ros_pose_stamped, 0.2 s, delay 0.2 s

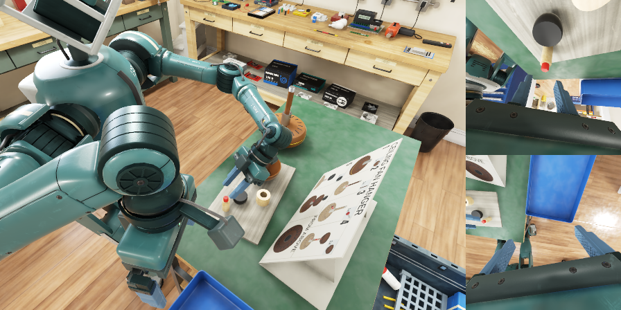R 413 -395 352, 0 0 -100, 0 -100 0, 110. L 431 -78 108, -52 -38 -76, 58 -82 1, 40. Base. Camera 520 -535 717, -13 69 -71, 98 20 2
right_pose: {position: {x: 0.4130, y: -0.3948, z: 0.3517}, orientation: {x: -1.000, y: 0.000, z: 0.000, w: 0.000}}
right_gripper: {position: 0.1100}
left_pose: {position: {x: 0.4314, y: -0.0780, z: 0.1084}, orientation: {x: 0.896, y: 0.283, z: -0.325, w: 0.110}}
left_gripper: {position: 0.0403}
base: {forward: 0.0000, left: 0.0000, turn_left: 0.000}

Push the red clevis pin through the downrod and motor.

right_pose: {position: {x: 0.4130, y: -0.3946, z: 0.3515}, orientation: {x: -1.000, y: 0.000, z: 0.000, w: 0.000}}
left_pose: {position: {x: 0.4220, y: -0.0839, z: 0.0762}, orientation: {x: 0.895, y: 0.284, z: -0.325, w: 0.111}}
